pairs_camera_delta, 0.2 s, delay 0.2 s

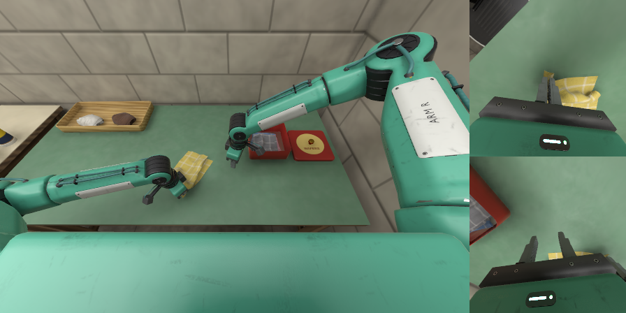R 3 19 683, -7 55 83, -35 77 -54, 44. L -222 149 663, 7 52 85, -72 -57 41, 3. Base. Head 0 54. Camera 666, 0 -58 -81

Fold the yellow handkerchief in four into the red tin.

R: position x=-1 y=+0 z=+0 rotation rx=+0.0 ry=-0.1 rz=+0.0 | L: position x=+1 y=+2 z=-1 rotation rx=-0.1 ry=+0.3 rz=+0.3 grip=-3 | base forward=+0 left=+0 turn_left=+0.0
